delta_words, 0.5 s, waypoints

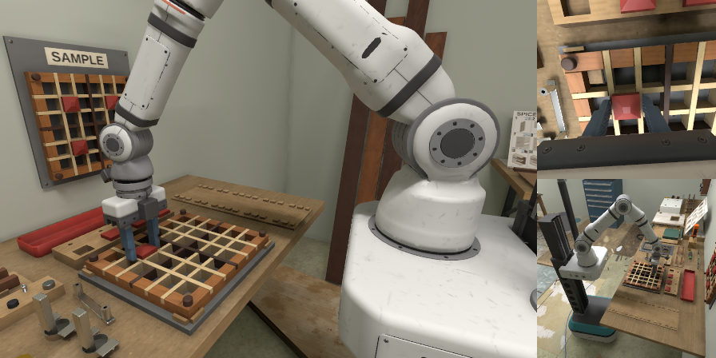R -259 320 509, 0 100 -1, 46 1 89, 46. Base. Camera 361, 0 31 95, 100 -1 0

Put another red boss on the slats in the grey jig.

R left 8 up 21 away 6 tipaway 1 B500500501
